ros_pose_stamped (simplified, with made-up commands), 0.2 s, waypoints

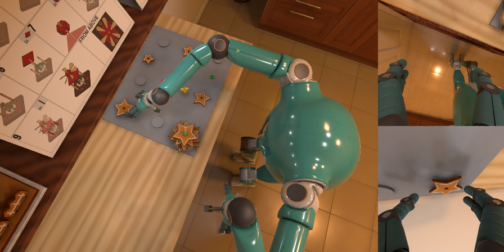R 763 -125 66, 66 -9 -74, 23 97 8, 89, tips 0 -54 145, 12 53 147, -12 53 146. L 325 296 229, 1 1 -100, 0 -100 -1, 126, tips 0 75 145, 12 -74 147, -12 -74 147. Base. Camera 468 273 1058, 1 -31 -95, -100 -10 2
right_pose: {position: {x: 0.7631, y: -0.1253, z: 0.0665}, orientation: {x: 0.124, y: 0.926, z: -0.003, w: 0.357}}
right_gripper: {position: 0.0893}
right_thumb: {thumb_x: 0.0000, thumb_y: -0.0535, thumb_z: 0.1454}
right_index: {index_x: 0.0115, index_y: 0.0529, index_z: 0.1467}
right_middle: {middle_x: -0.0115, middle_y: 0.0528, middle_z: 0.1463}
left_pose: {position: {x: 0.3253, y: 0.2961, z: 0.2287}, orientation: {x: -1.000, y: 0.000, z: -0.003, w: 0.004}}
left_gripper: {position: 0.1261}
left_thumb: {thumb_x: 0.0000, thumb_y: 0.0751, thumb_z: 0.1454}
left_index: {index_x: 0.0115, index_y: -0.0740, index_z: 0.1466}
left_middle: {middle_x: -0.0115, middle_y: -0.0740, middle_z: 0.1466}
base: {forward: 0.0000, left: 0.0000, turn_left: 0.000}

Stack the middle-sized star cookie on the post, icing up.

right_pose: {position: {x: 0.7927, y: -0.1181, z: 0.0546}, orientation: {x: 0.177, y: 0.912, z: -0.027, w: 0.369}}
right_gripper: {position: 0.0896}
right_thumb: {thumb_x: 0.0000, thumb_y: -0.0545, thumb_z: 0.1452}
right_index: {index_x: 0.0115, index_y: 0.0530, index_z: 0.1468}
right_middle: {middle_x: -0.0115, middle_y: 0.0532, middle_z: 0.1463}
left_pose: {position: {x: 0.3249, y: 0.2962, z: 0.2289}, orientation: {x: -1.000, y: 0.000, z: -0.003, w: 0.003}}
base: {forward: -0.0001, left: 0.0000, turn_left: 0.000}
